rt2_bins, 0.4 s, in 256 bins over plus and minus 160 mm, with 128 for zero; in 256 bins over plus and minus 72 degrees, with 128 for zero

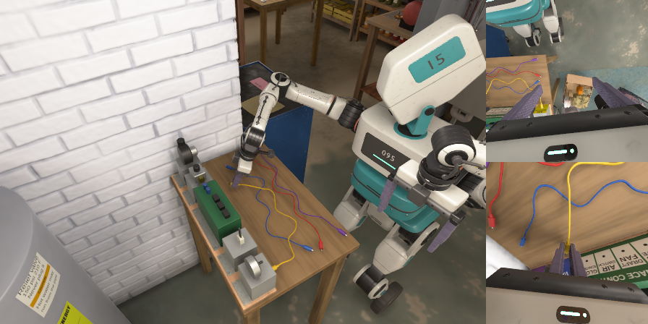R 529 -369 66, 25 -21 -95, 65 76 0, 13. L 390 214 344, 0 0 -100, 0 100 0, 128. Base. Camera 935 356 994, -38 -61 -70, -83 56 -5

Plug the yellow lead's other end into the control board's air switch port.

0 145 170 127 128 128 173 255 128 128 128 128 128 128 0 128 128 128
